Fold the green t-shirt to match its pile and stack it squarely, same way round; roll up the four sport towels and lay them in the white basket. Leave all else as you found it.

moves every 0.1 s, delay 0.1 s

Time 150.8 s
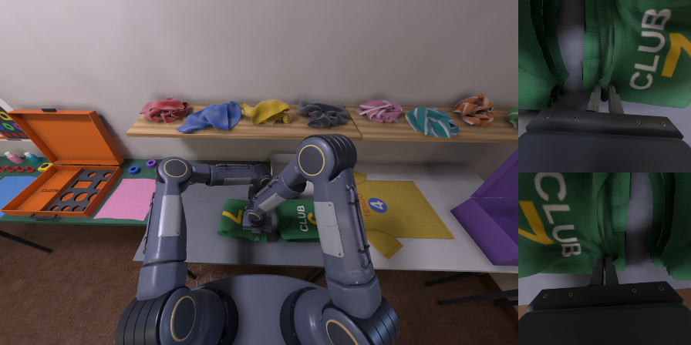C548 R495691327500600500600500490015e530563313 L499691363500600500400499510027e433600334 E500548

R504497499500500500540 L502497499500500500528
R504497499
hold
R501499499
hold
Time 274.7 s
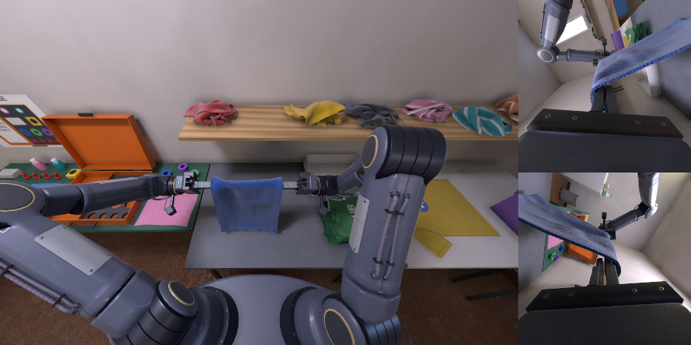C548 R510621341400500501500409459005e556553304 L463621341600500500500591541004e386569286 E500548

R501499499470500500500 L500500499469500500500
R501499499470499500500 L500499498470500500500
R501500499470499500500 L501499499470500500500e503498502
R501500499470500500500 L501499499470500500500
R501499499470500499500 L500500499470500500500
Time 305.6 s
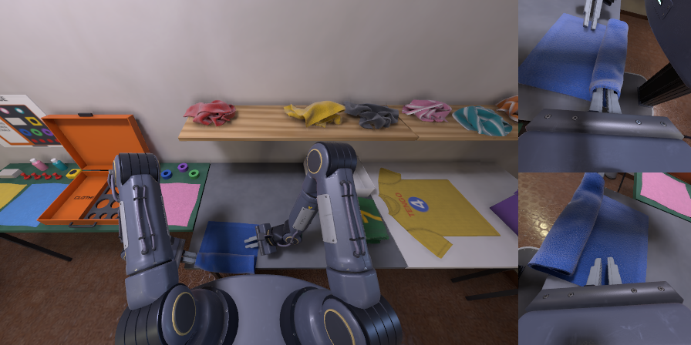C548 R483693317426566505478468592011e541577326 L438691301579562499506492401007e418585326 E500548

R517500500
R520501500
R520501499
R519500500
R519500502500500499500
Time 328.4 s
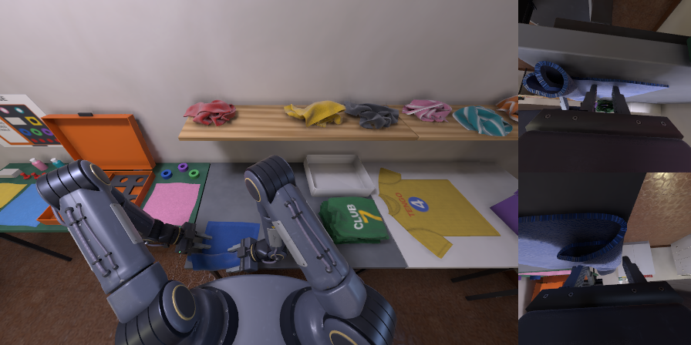C548 R466692301422562498503500400059e502578312 L444693319579562503496500600028e397579309 E500548

hold
hold
hold
R501500500500500501490
hold
R501499500500500500497 L501501499
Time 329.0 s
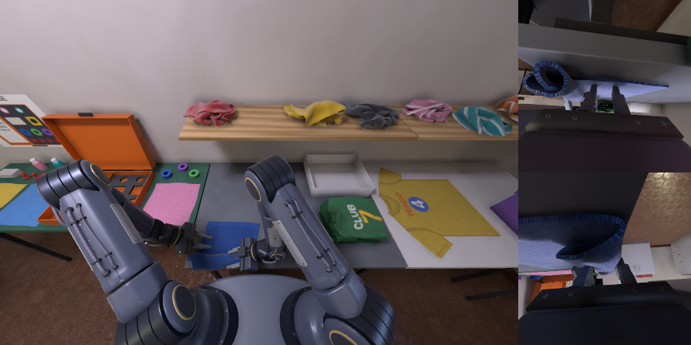C548 R466692301421561498503500400044e503579312 L444693319579562503496500600028e397579309 E500548

hold
hold
hold
R501500499500500500490
hold
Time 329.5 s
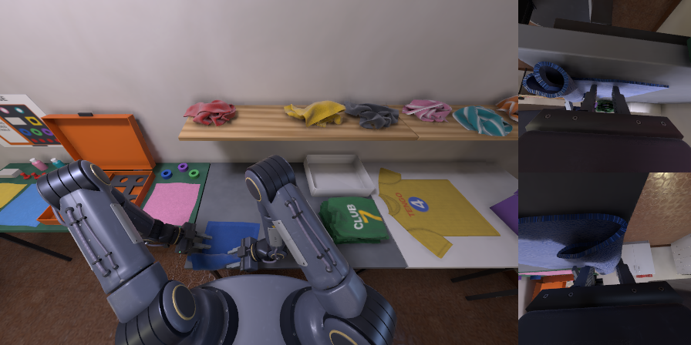C548 R466692301421562498503500400035e503579312 L444693319579562503496500600028e397579309 E500548

hold
hold
R500499499500500500490 L501501499
hold
R501500500500500500497
R501500500
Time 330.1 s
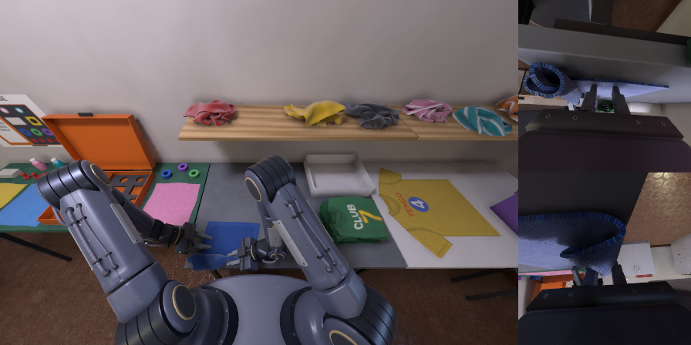C548 R466692301421562498503500400020e503578312 L444693319579561503496500600028e396579309 E500548

hold
hold
R503499499
R506497499
R509497500
R511497500
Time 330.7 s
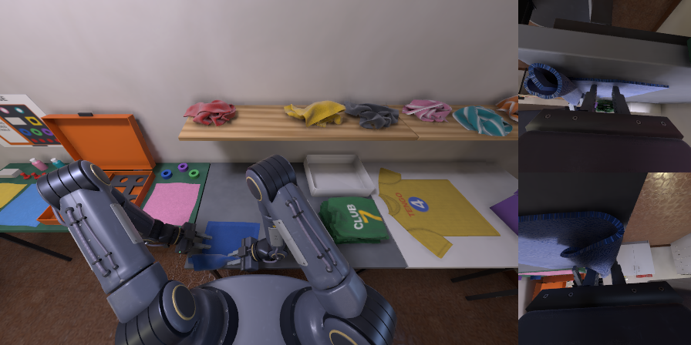C548 R467691301421562498503500400020e504578313 L444693319579561503496500600028e397579309 E500548

R512497500
R512498500
R512500500
R512500500
R512500500e503503504
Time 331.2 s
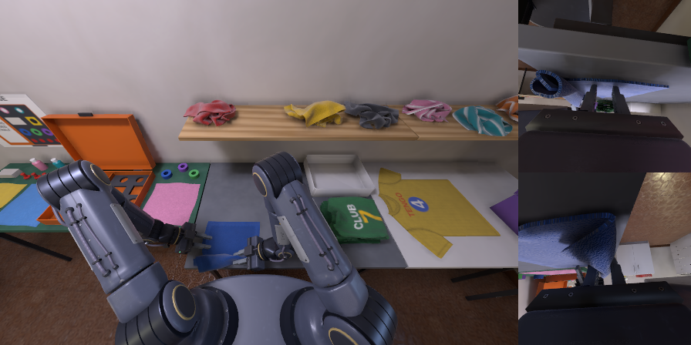C548 R473691302421562498503500400019e508578315 L444693319579561503496500600028e396579309 E500548

R512500500e503503504
R510501499e504503504
R508501499e504502503
R505500499e502501501
hold
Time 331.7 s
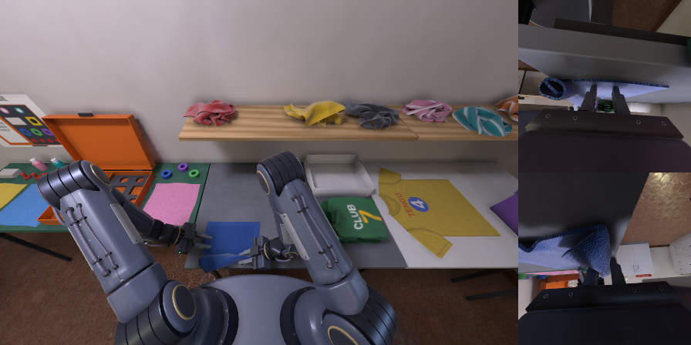C548 R478691302421562498503500400019e509579317 L444693319579561503496500600028e396579309 E500548

hold
hold
R499500499
R497501499
R496501499
R495501499
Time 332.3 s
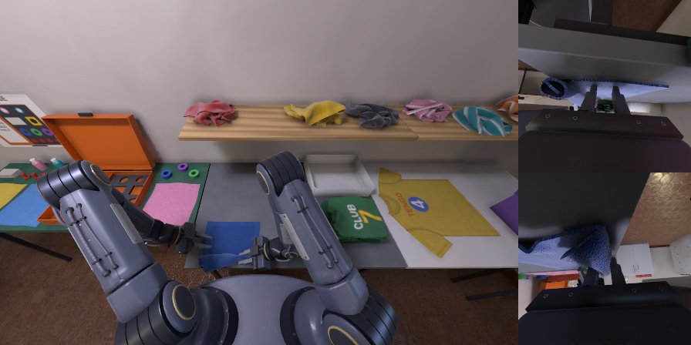C548 R477691302421562498503500400019e509579317 L444693319579561503496500600028e396579309 E500548

R495501499
R496500499
R498500499
hold
hold
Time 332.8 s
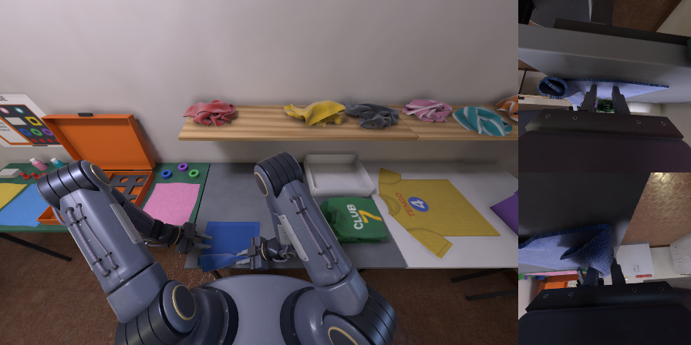C548 R475691302421562498503500400019e507579316 L444693319579561503496500600028e396579309 E500548

hold
R500500500500500500540
R500500500500500500540
R500500499500500500540
R500500499500500500540
R501500499500500500540
R501500499500500500533
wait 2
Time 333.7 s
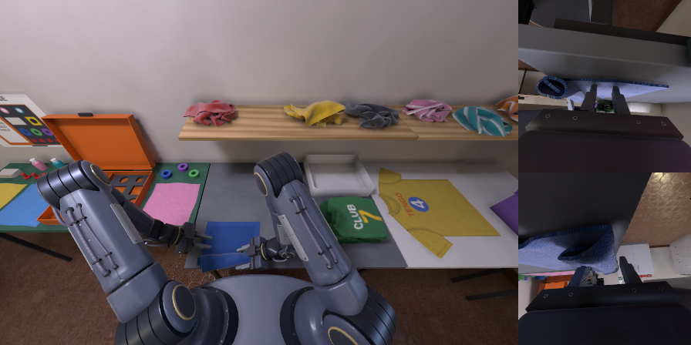C548 R475692302422562497503500400059e507579316 L444693319579561503496500600028e396579309 E500548

hold
hold
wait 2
R501492499 L501494499
R502484499 L502486498
R504476498 L504477496
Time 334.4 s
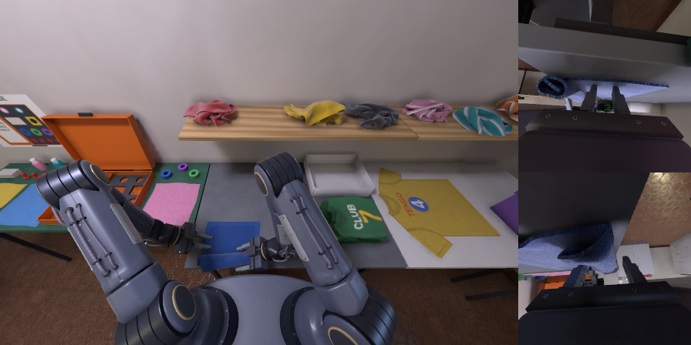C548 R475691302422562497503500400066e508578315 L444692319579562503496500600028e397578308 E500548

R505473498 L505473494
R505476498e511475486 L506475493
R506483498500500501490e508484491 L506482491
R505490498500500502500 L507490489500500498500
R505496498500499503477 L509496487500500497497
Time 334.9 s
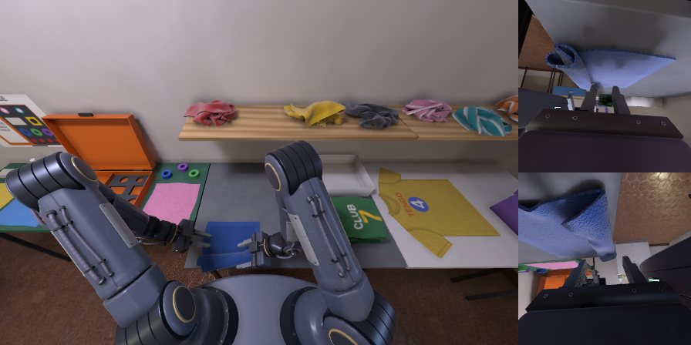C548 R477679301421562498503500400066e514565309 L446681316578562503496500600028e400567302 E500548

R506499499500499504500 L510498484500500496500
R507499498500500505471 L511499480500500496500
R507500498500500505500 L512499476501500496500
R506502498500500504493 L513499474501500496500
R505502498500500503500 L511499478500500497500
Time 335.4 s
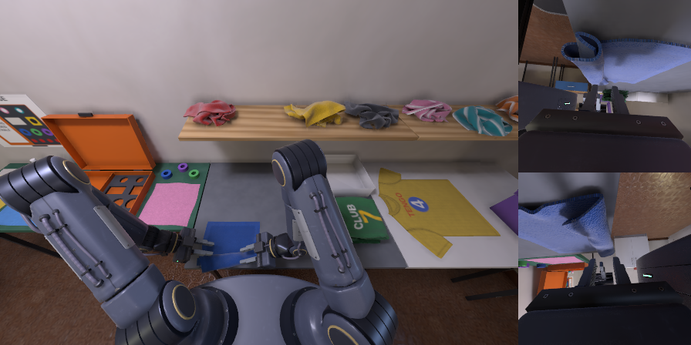C548 R480678301417555497504500400025e518570315 L452679305583556504496499600025e395569300 E500548

R504502499501500503500 L509499483500501498500
R503501499 L505500491500501499500
L502500496
hold
hold
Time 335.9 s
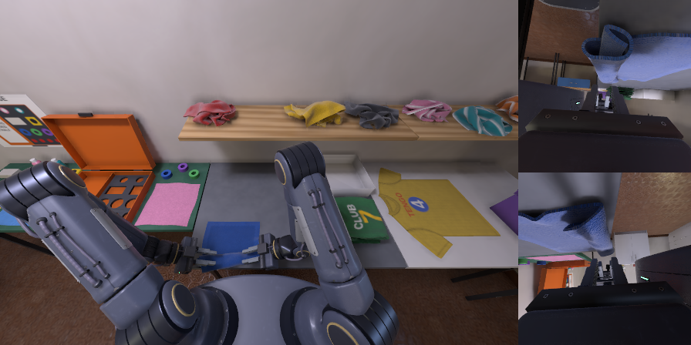C548 R482679300415553497504501400024e519572317 L455679299585553503496500600025e394571299 E500548

R501504499500500500497 L501504500500500500496
R501510499 L501509500500500500490
R500514499499500500500 L501513499
R500516500499500499489 L500514499500500500493
R501515501 L500513501
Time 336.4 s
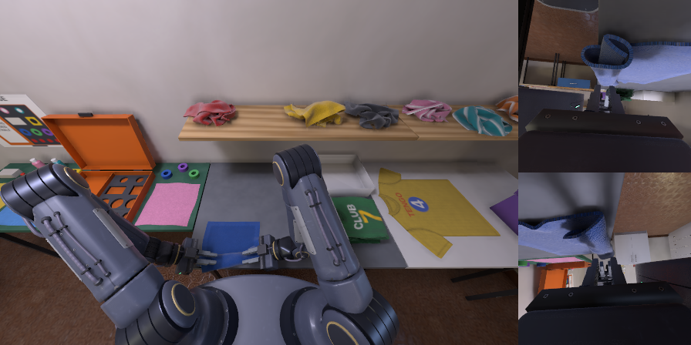C548 R481683300415553497504500400015e517579321 L455684299585553503497500600011e391577302 E500548

R501511503 L501510504
R501506509 L501506510
R500503514e500500500 L500502514
R500500517e500497498 L500500516
R500500516 L500500516
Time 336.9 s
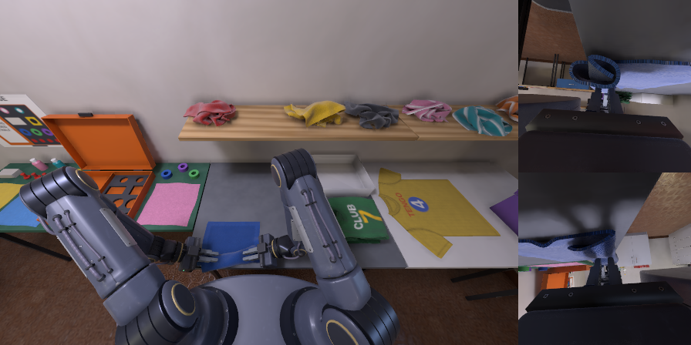C548 R481688305415553497504499400011e517581322 L455688304585553503497500600011e392579305 E500548

R500500516 L500500517
R500499516 L500499516
R501499514 L500499513
R501499509 L500499509
R500500505 L501499504
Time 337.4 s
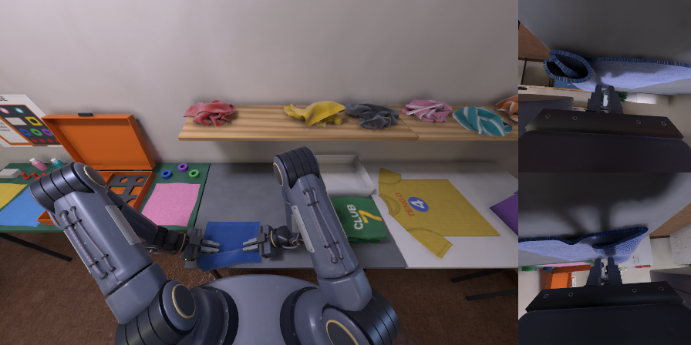C548 R481688314415553496504499400011e519579322 L454688313585553503497500600011e395579308 E500548

hold
hold
hold
R501490496500500500517 L501491497500500500517
R502480493500500500540 L501481495500500501540
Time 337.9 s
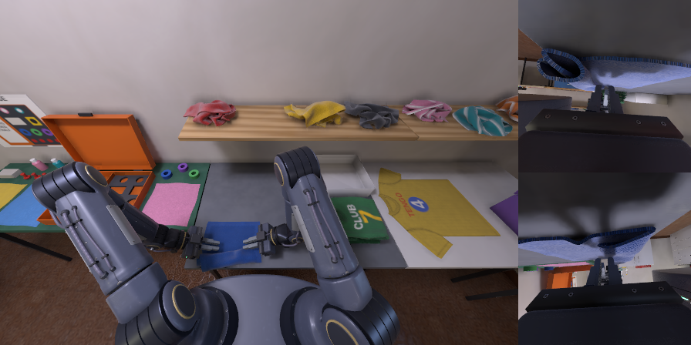C548 R481688314415553497504499400011e519579322 L454687313585553503497500600011e395579308 E500548

R502476490501500499540 L501476491500500501540
R501477488502499499540e499475482 L501477488501500502540
R499485487506496499540 L503486483505503502540
R497495487510493499540 L506496480510507502540
R496501489513492498540 L506501482513509503540
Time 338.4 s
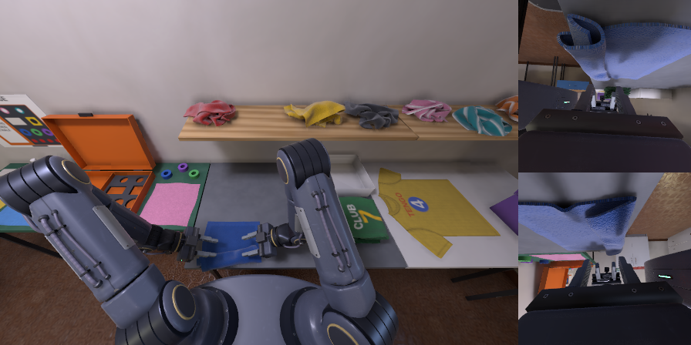C548 R481678309417555497508506400052e519568314 L455678307583555503499495600048e397568301 E500548

R496504491513492498540 L506504484513509503540
R498513495508494499538 L504512490508506502540
R500521498 L502521496
R501524500 L501524500
R501522499e492527513 L501522499
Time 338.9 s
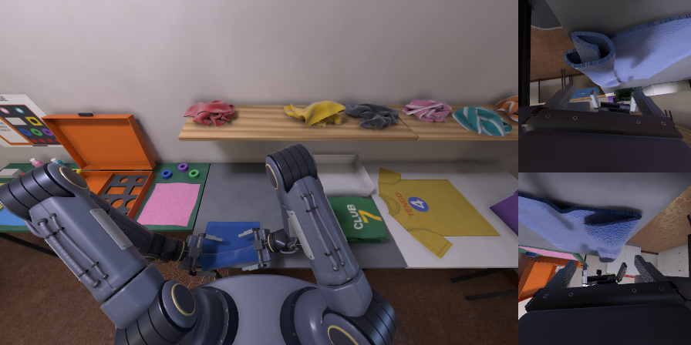C548 R479686306418557497518520404110e513576317 L457686302582557503510480598110e392576302 E500548

R501513499e493516506 L500513499
hold
hold
hold
R501499503 L501499503
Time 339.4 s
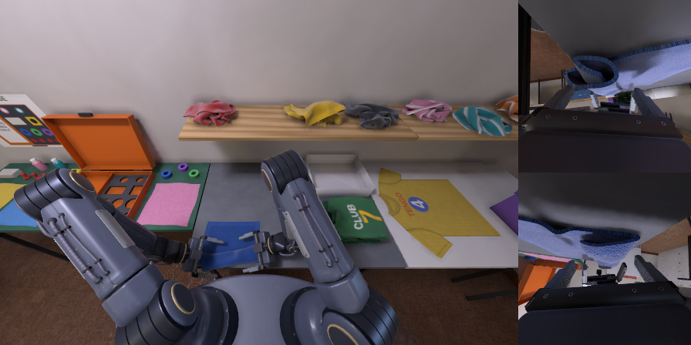C548 R479689306418557497518520404110e511580318 L457689302582557503510481598110e390580303 E500548

R500499506 L501499506
R500500510 L501499510
R500499512 L501498512
R501497512 L500497513
R500495512 L500495513501500500500
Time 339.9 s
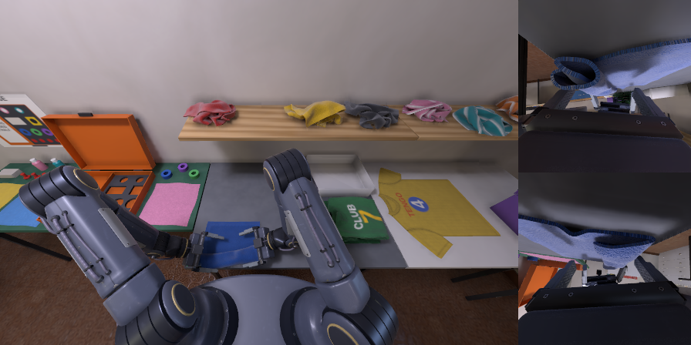C548 R479689311418557497518519404110e513579318 L457689307582557503510481598110e392579305 E500548

R500493511 L500492512
R500491510 L500490511
R500490511 L500491511
R501491511 L500492512
R501492511501501500500 L500492512
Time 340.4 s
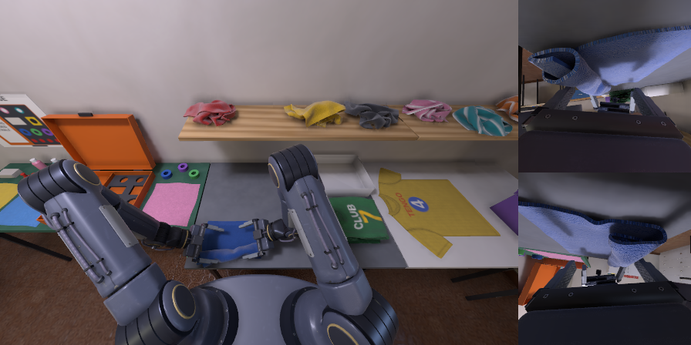C548 R479685318418557497518519404110e516573317 L456685315582557503510480597110e396574305 E500548

R500493511 L500493512
R500494509 L501494510
R500496506e499499499 L501495507
R501498503e498500499 L501497503
hold
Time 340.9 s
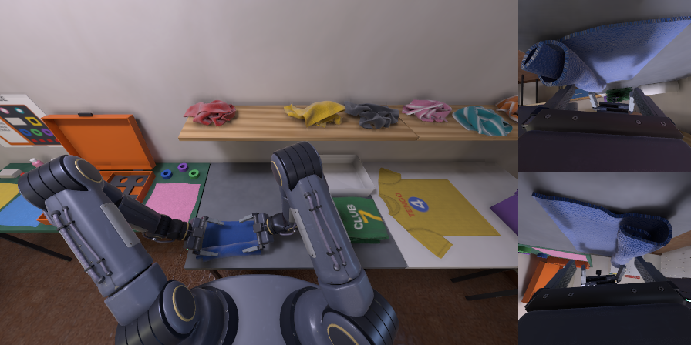C548 R479682323418557498517520404110e516571315 L456682319582557503510480597110e399572305 E500548

R501499499
hold
R500499500
R500500502 L501500502
R500500505 L500500505
R501500508500499500500 L500500509
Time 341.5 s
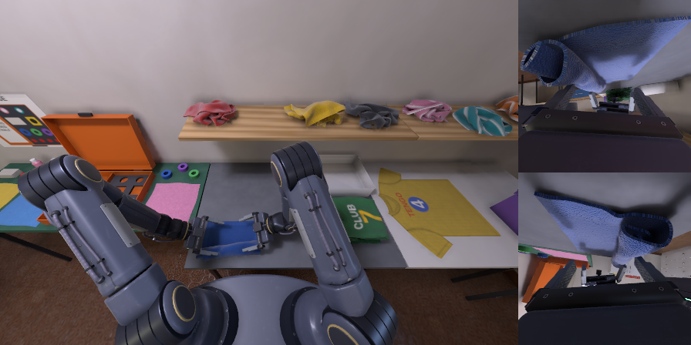C548 R478682323418557498517520404110e516571315 L456682320582557503510480597110e399572305 E500548

R500500511 L500500512e507502508
R500501511 L501501513e507502508
R500501511 L501502513
R500501510499500501500 L500502512
R500502511 L500501512500500500500
